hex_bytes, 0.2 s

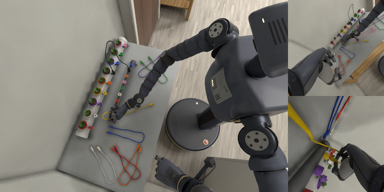R -287 1011 238, -98 17 13, -13 0 -99, 1, tips 17 35 106, 19 57 108, 7 45 63, -10 43 56, -22 42 51. L 55 704 -54, 0 100 0, 83 0 -56, 11, tips 17 -29 106, 17 -66 108, 6 -43 74, -10 -40 66, -22 -39 60. Base. Camera 1106, -5 94 33, 100 5 0

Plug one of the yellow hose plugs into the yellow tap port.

8287F07E1800800800FFF800800800800800800800800800800800800800800800800800800800800800E24800800800800800800800800800800800800800800800800800800
